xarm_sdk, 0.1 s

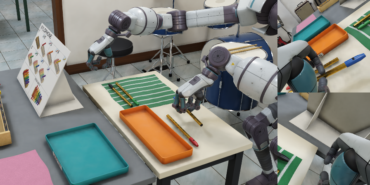R 932 -389 48, 0 0 -100, 100 2 0, 10, tips 24 37 133, 26 80 135, 9 54 93. L 760 125 39, 1 0 -100, -100 1 -1, 2, tips 24 -40 133, 28 -70 135, 9 -56 79. Base. Camera 1524 1233 815, -39 -80 -46, -90 44 2
right.set_servo_cartesian([931.6, -388.8, 48.4, 179.8, -0.1, 91.1])
right.set_gripper_position(69)
right.move_thumb(23.8, 36.9, 133.2)
right.move_index(26.0, 79.8, 135.3)
right.move_middle(8.6, 54.3, 92.7)
left.set_servo_cartesian([760.4, 124.6, 39.2, -179.2, 0.2, -90.6])
left.set_gripper_position(14)
left.move_thumb(24.2, -40.3, 132.7)
left.move_index(28.0, -69.6, 135.2)
left.move_middle(8.7, -55.7, 78.8)
base.move(0.0, 0.0, 0.0)

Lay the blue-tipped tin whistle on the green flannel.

right.set_servo_cartesian([931.6, -388.8, 48.2, 179.8, -0.1, 91.1])
right.move_thumb(23.8, 37.1, 133.2)
right.move_index(25.9, 79.8, 135.2)
right.move_middle(8.6, 54.3, 92.5)
left.set_servo_cartesian([765.7, 108.6, 39.7, -178.2, 0.2, -90.1])
left.set_gripper_position(0)
left.move_thumb(25.4, -46.9, 130.3)
left.move_index(28.7, -64.2, 132.1)
left.move_middle(8.7, -55.8, 78.5)
